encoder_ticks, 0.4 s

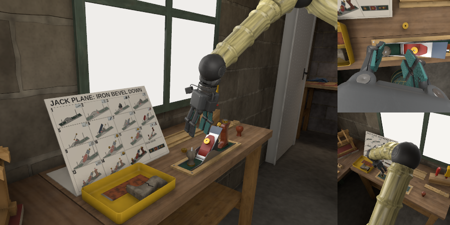R joints 128 24 32 99 -70 -54 -77, 814 -202 143, 16 -17 -97, -76 -65 -1, 54. Torso joints 681. Base. Camera 773 658 426, 16 -95 -26, -98 -18 3
3507,2316,2415,3169,1257,1438,1173,54,681,0,0,2048

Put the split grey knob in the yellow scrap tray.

3431,2346,2480,3085,1376,1394,1055,54,681,0,0,2048
